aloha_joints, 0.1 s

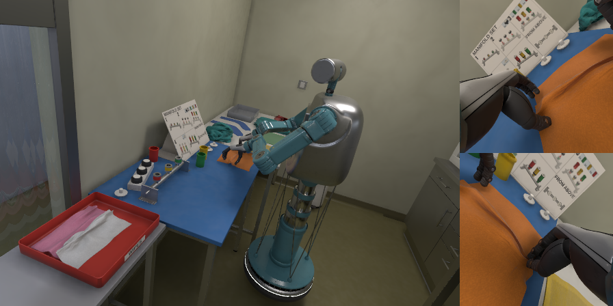R joints 32 37 -58 111 10 -73 61, 447 -160 16, 2 0 -100, 100 2 2, 0, tips 15 32 123, 21 44 124, 4 45 124. L joints 43 19 -77 101 -6 -81 80, 465 37 22, 21 0 -98, -98 -2 -21, 56, tips 14 -11 124, 21 -82 125, 4 -82 125. Torso joints 382. Base. Camera 120 1441 724, 23 -88 -41, -93 -32 17
[0.745, 0.340, -1.351, 1.763, -0.108, -1.406, 1.397, 0.59, 0.014, -0.011, 0.124, 0.021, -0.082, 0.125, 0.004, -0.082, 0.125, 0.557, 0.654, -1.017, 1.944, 0.178, -1.282, 1.068, 0.00, 0.015, 0.032, 0.123, 0.021, 0.044, 0.124, 0.004, 0.045, 0.124, 0.382, 0.000, 0.000, 0.000]

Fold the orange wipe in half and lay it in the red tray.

[0.736, 0.344, -1.356, 1.771, -0.121, -1.410, 1.403, 0.59, 0.015, -0.011, 0.124, 0.021, -0.083, 0.125, 0.004, -0.082, 0.125, 0.556, 0.651, -1.019, 1.939, 0.176, -1.279, 1.069, 0.00, 0.019, 0.061, 0.111, 0.018, 0.027, 0.113, 0.005, 0.036, 0.119, 0.382, 0.000, 0.000, 0.000]
